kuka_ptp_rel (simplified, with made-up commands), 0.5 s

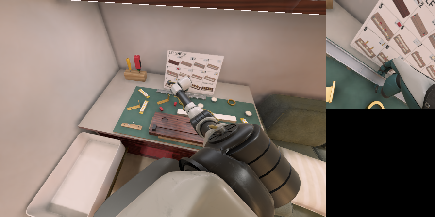R joints 24 31 57 4 -55 42, 499 -581 33, 0 0 -100, 64 -77 0, 29, tips 15 24 124, 23 68 125, 6 68 125, -10 40 60, -21 40 55. Torso joints 416. Base. Head -38 52. Camera 54 -52 711, 48 -38 -79, -61 -79 0

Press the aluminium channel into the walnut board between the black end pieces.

PTP_REL {A1 -1.69, A2 4.62, A3 13.67, A4 4.44, A5 -12.28, A6 0.22}
GRIP(13.9)
SET_ring({ring_x 0.1, ring_y 0.9, ring_z -2.1})
SET_little({little_x -0.7, little_y 0.2, little_z -2.2})
